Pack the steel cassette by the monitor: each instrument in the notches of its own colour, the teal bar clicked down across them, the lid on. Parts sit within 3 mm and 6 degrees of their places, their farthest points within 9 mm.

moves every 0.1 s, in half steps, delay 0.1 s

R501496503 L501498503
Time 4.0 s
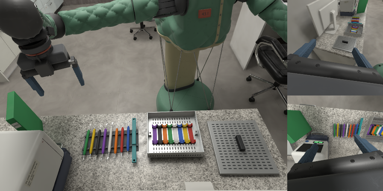C548 R432593344500600500596500529110e387592449 L642591331415537463474531592110e717657438

B500505500
B500518500
B500533500
B500541499
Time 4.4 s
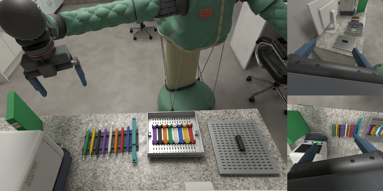C548 R437594345501600500596499529110e394591451 L648591332415538464475531592110e724657440

B500538499
B500524500
hold
hold
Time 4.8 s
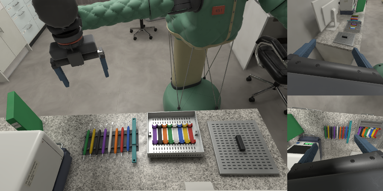C548 R450592349499600500596501529110e404592454 L661591336414537464474531592110e734657442

hold
hold
hold
hold
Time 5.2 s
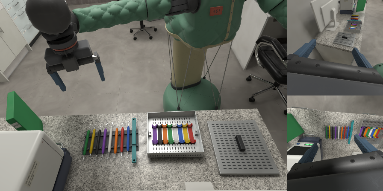C548 R448593349500600500596500529110e404592454 L659591335415537464475531592110e734657443

hold
hold
hold
hold
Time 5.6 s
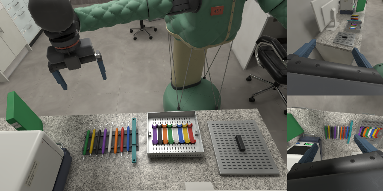C548 R448593349500600500596500529110e404592454 L659591335415537464475531592110e733657442

hold
R503488503e503490491 L503490503e495494496
R501478503e503478491 L501480503e496482494
R501464503e503464492 L501464503e494468494
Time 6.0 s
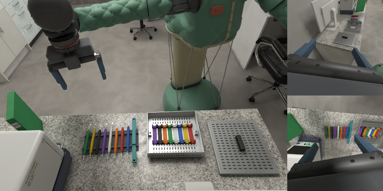C548 R448591349500600500596500529110e404590454 L659590335415537464474531592110e734656442

R501454504e503456491 L501454504e494458494
R501442504e504450489 L501444504e494450492
R501440503e504446487 L501442503e497448491
R503450503e504452489 L503450503e496454492
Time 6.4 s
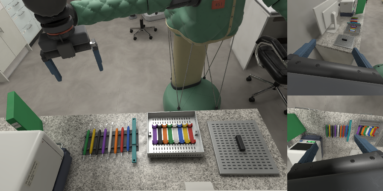C548 R448581349500600500596500529110e404581454 L659579336415537464475531592110e734646442

R503456503e503456491 L503456503e494460494
R501456503e503456491 L501460503e493462496
R501456503e503454491 L501458503e493458496
R501452503e503452491 L501452503e496454494
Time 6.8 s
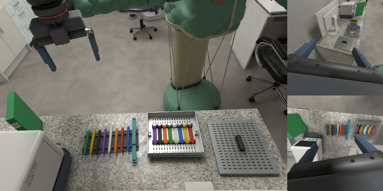C548 R448573349500600500596500529110e404573454 L659571335415537464475531592110e734638442

R503452503e503450491 L501452503e494454494
R503452505e503452491 L501454504e494456494
R501454503e503452491 L501456503e493458496
R501452503e503450491 L503452503e494454494
